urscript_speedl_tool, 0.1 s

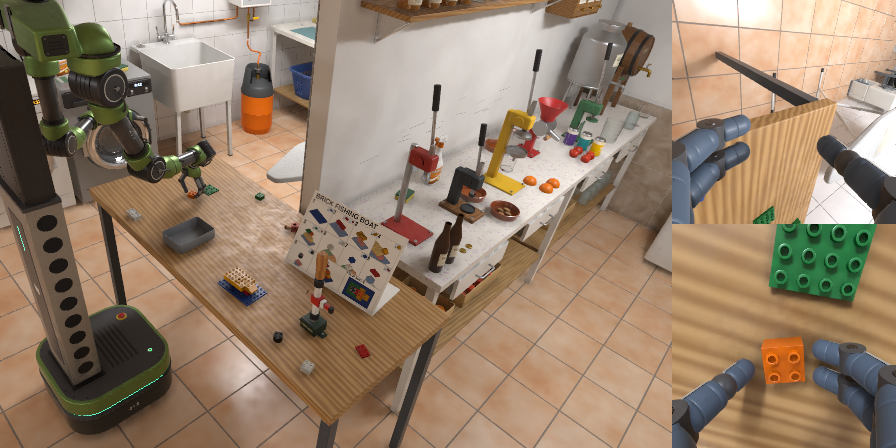R -496 1233 1873, 0 100 0, 93 0 -36, 44, tips 0 -31 145, 12 30 146, -12 30 146. L -782 1119 2153, 54 77 34, 54 -62 57, 51, tips 0 35 145, 12 -34 147, -12 -34 146. Base. Camera 1259, 7 58 81, 99 -12 0

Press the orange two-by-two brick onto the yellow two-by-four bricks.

speedl(in_tool([0.007, -0.001, 0.009, -0.03, 0.02, 0.04]), a=5) # right
rq_move(183) # right
set_thumb([0.000, 0.025, 0.000]) # right
set_index([0.000, -0.022, 0.000]) # right
set_middle([0.000, -0.022, 0.000]) # right
speedl(in_tool([0.000, 0.000, 0.000, 0.00, 0.00, 0.00]), a=5) # left
rq_move(151) # left
set_thumb([0.000, 0.000, 0.000]) # left
set_index([0.000, 0.000, 0.000]) # left
set_middle([0.000, 0.000, 0.000]) # left
set_base([0.000, 0.000, 0.00])
